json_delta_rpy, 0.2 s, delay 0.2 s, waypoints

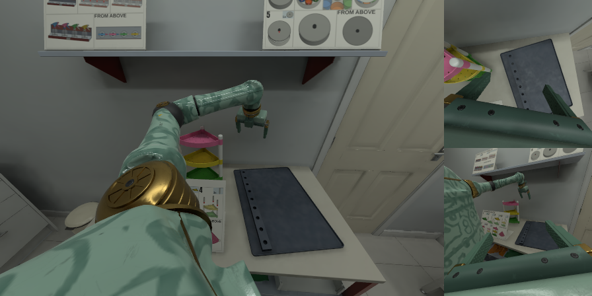R 344 -162 443, 1 100 -7, 99 0 17, 110. L 439 583 397, 30 27 -91, 64 -77 -1, 110. Base. Head 66 32. Camera 63 82 695, 35 77 -53, 91 -41 0

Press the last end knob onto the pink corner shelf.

{"done": true}
